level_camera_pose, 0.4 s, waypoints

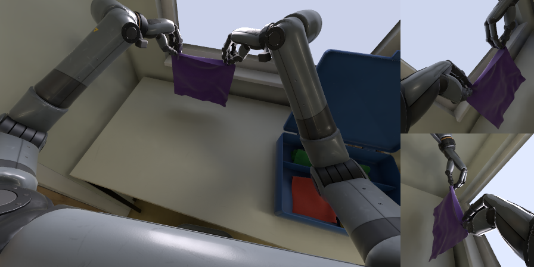R 98 336 518, -24 94 24, -64 -34 69, 0, tips 16 45 121, 24 58 124, 6 57 125, -13 51 121. L -88 334 569, 24 94 23, -68 34 -65, 0, tips 17 -43 121, 24 -58 125, 6 -55 124, -13 -51 121. Base. Head 10 56. Camera 1397, 0 83 56, 100 0 0
R525584379476594524436466569000t500500500i500500500m500500500r500500500 L478583392524594523432534435000t500500500i500500500m500500500r500500500 B500500500 E500500

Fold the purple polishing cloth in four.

R525590381476594524437466570000t504518492i499488495m500492496 L478590394524594523432534435000t503482492i499516494m500507497r500499500 E498501
